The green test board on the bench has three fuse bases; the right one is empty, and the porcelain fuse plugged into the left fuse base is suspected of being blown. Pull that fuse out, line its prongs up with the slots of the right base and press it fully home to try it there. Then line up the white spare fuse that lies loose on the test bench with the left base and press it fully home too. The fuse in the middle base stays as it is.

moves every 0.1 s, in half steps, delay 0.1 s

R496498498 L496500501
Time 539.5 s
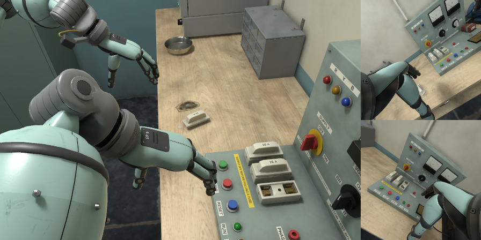C544 R490593307501600500600499508096t515488623i521606624m504606625r487607622e454564225 L462600388501600500400501493096t515512623i521394624m504394625r487393622e366555436

R496498501
Li501500500r500511501
Li502500500m501500500r500542494
Li502500500m502500500r502563467
Lr503551448
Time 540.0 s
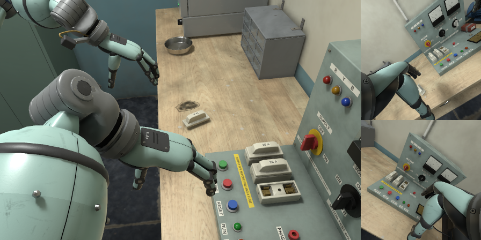C544 R490593307501600500600499508096t515488623i521606624m504606625r487607622e454564225 L461600389500600500400500493096t515512623i522395624m504394625r487410622e366555436

Lr503524456
hold
Lr500500492
Lr500499496
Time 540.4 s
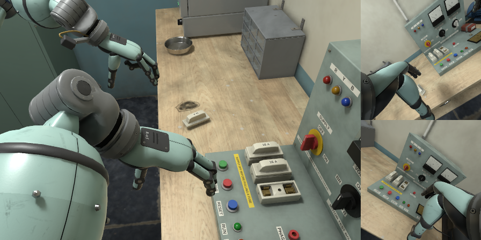C544 R490593307501600500600499508096t515488623i521606624m504606625r487607622e454564225 L461600388500600500400500493096t515512623i523394624m506394625r490461571e366555436

hold
L496496508499500498500
L500492517r500500499
L502490528499500496500
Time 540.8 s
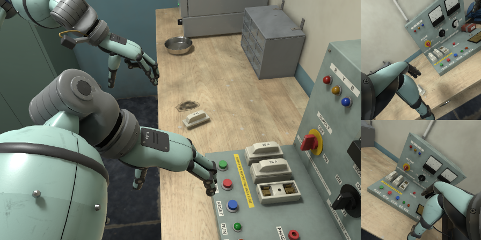C544 R490593307501600500600499508096t515488623i521606624m504606625r487607622e454564225 L462600389501600500400501493096t515512623i523394624m506394625r490460567e366556436

L502488538498502494500e504506502
L504488548497502492500e501512504
L505488560497502492500e500520507
L505492567497502492500e498530511
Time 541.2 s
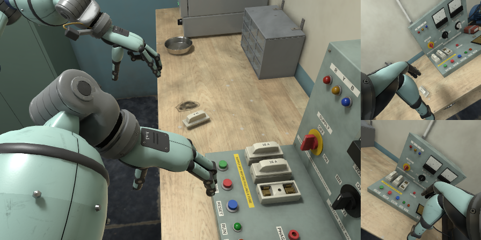C544 R490593307501600500600499508096t515488623i521606624m504606625r487607622e454564225 L464597396505600498400505494096t515512623i523394624m506394625r490460566e363562438

L503498574496504491500e502540510
L503504578496506491500
L506512579496508491500
L507522576498510490500
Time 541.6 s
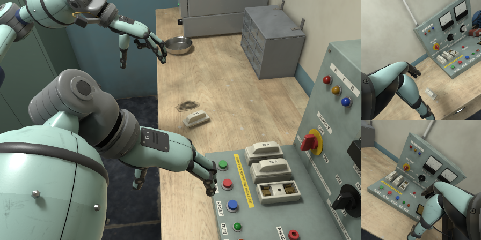C544 R490593307501600500600499508096t515488623i521606624m504606625r487607622e454564225 L467596411512599495401512497096t515512623i523394624m506394625r490460566e362579442

L509532569496512488500
L515546560498514490500e518550497
L524556549499518488500e521538495
L532560536502522486500e528524495
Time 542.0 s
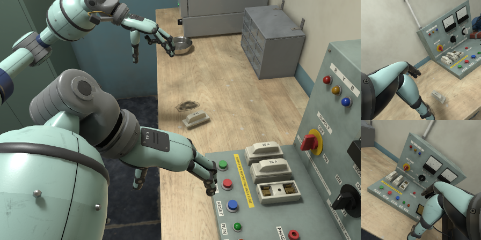C544 R490593307501600500600499508096t515488623i521606624m504606625r487607622e454564225 L475603428521597489403521507096t515512623i523394624m506394625r490460566e367602442

L544570521504524488500e540520494
L559570500505526487500e569540486
L572566484509530484500e600574472
L582564464511534485500e621588457
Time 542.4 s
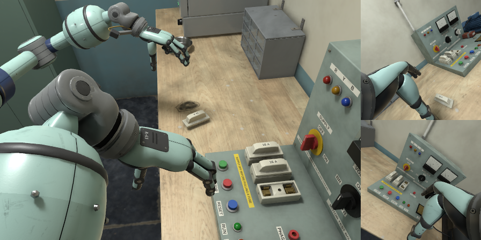C544 R490593307501600500600499508096t515488623i521606624m504606625r487607622e454564225 L485615432527596488407529523096t515512623i523394624m506394625r490460566e371604442

L588558451515536487500e625568449
L589550435520538486500e628548442
L589538421523538484500e623530439
L585526412523538484500e620514434
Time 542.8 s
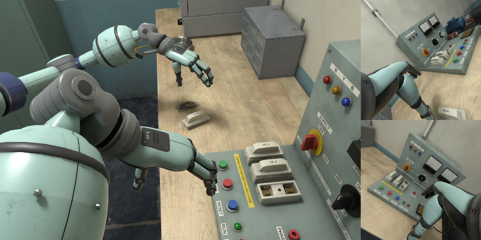C544 R490593307501600500600499508096t515488623i521606624m504606625r487607622e454564225 L506628423533594490421534551096t515512623i523394624m506394625r490460566e393617434

L581514407525540483500e618502428
L578506402526540482500e614490426
L570496400528538481500e605480427
L560486404527536483500e594470425
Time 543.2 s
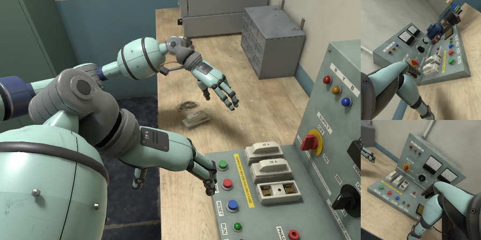C544 R490593307501600500600499508096t515488623i521606624m504606625r487607622e454564225 L525633403542591496444530577096t515512623i523394624m506394625r490460566e414617422

L552480410527534483500e587466422
L544476416526532482500e579464425
L535476424523528484500e567464429
L529474433521524485500e561466431
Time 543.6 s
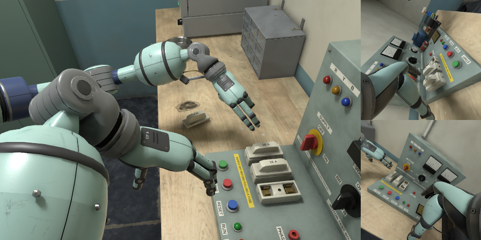C544 R490593307501600500600499508096t515488623i521606624m504606625r487607622e454564225 L539629384553585501470517594096t515512623i523394624m506394625r490460566e428611410

L523474442520522486500e551462437
L514478454516518489500
L509478464513512491500
L504484475508508494500
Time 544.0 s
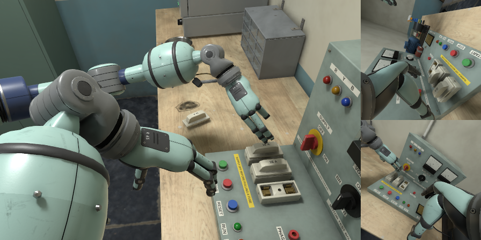C544 R490593307501600500600499508096t515488623i521606624m504606625r487607622e454564225 L546624371562579504488504599096t515512623i523394624m506394625r490460566e436605402

L499490488505506497500
L495496493
L493498497
hold
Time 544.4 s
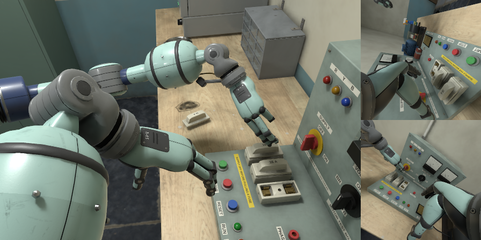C544 R490593307501600500600499508096t515488623i521606624m504606625r487607622e454564225 L547622368564577505493500600096t515512623i523394624m506394625r490460566e438604399

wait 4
L493496500
hold
hold
hold
L494504499t500497501i500506501m500503500
L497510500t500494501i500510501m500507500
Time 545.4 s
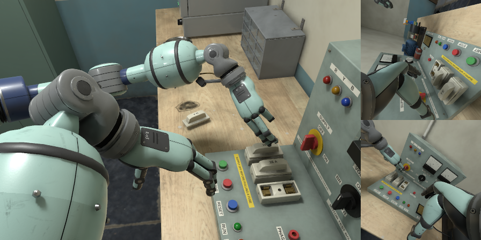C544 R490593307501600500600499508096t515488623i521606624m504606625r487607622e454564225 L547622368564577505493500600096t515512623i523394624m506394625r490460566e438604399

L499514498t500491501i501512501m500510500
L499512498500498500500t500490501i501510500m500510500
L497512500501498502500t500490500i500510500m500510500
L497512500t500489500i500510500m500511500
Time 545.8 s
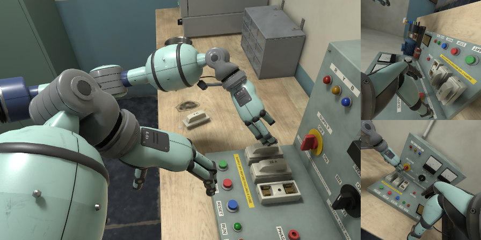C544 R490593307501600500600499508096t515488623i521606624m504606625r487607622e454564225 L548625368564577505492500600082t515503624i524408626m506404625r490460566e438605398

L497512500t500489500i500511500m500511500
L497512500t500489500i500511500m500511500
L497510500498500501500t500489500i500511500m500511500
L497512500t500490500i500505500m500511500
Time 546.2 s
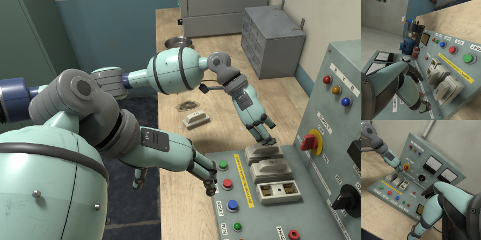C544 R490593307501600500600499508096t515488623i521606624m504606625r487607622e454564225 L549628368563577505492500600056t515490625i524421626m506417625r490460566e438606397

L497510500t500490500i500505500m500505500
L497512500500498500500t500497500i500503500m500505500
L497512500t500497500i500503500m501504500
L496512501t500497499i500502499m500502499
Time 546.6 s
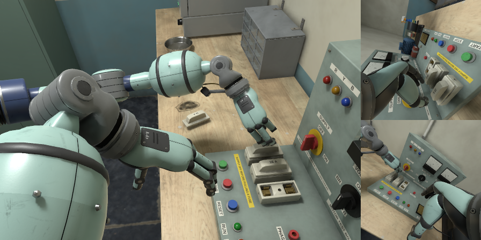C544 R490593307501600500600499508096t515488623i521606624m504606625r487607622e454564225 L550632368562578505492500600036t515479625i524429626m506427625r490460566e439606395

L494512499500500500500t501488498i499506499m500505499r500500498
L496512498t500498500i500500501m500501500r499500500
L496512498t500496499i500502500m500503500r500500499
L494510499501500502500t499505501i500497500m500498501r500500501
